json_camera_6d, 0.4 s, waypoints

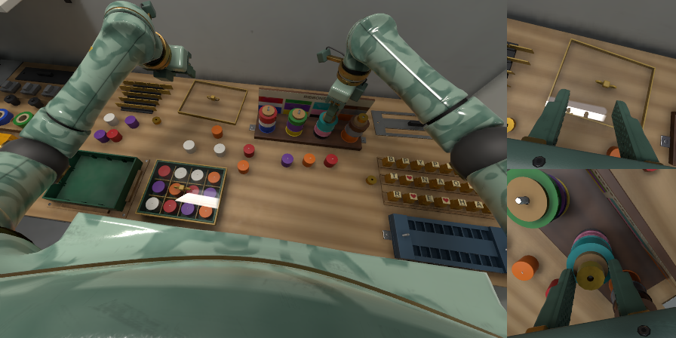R 228 -165 583, -1 44 90, 57 -74 37, 37. L -199 -270 558, 9 -16 98, 99 13 -7, 47. Base. Camera 568, 0 -43 -90
{"right": {"position": [0.228, -0.165, 0.583], "rotation": [-0.825, -0.509, 0.246, 0.565, -0.738, 0.368], "gripper": 0.037}, "left": {"position": [-0.199, -0.270, 0.558], "rotation": [0.113, -0.980, -0.166, 0.989, 0.126, -0.070], "gripper": 0.047}, "base": [0.000, 0.000, 0.000]}

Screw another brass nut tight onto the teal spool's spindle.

{"right": {"position": [0.228, -0.164, 0.582], "rotation": [-0.820, -0.515, 0.249, 0.572, -0.734, 0.367], "gripper": 0.020}, "left": {"position": [-0.198, -0.270, 0.558], "rotation": [0.113, -0.980, -0.166, 0.989, 0.126, -0.070], "gripper": 0.047}, "base": [0.000, 0.000, 0.000]}
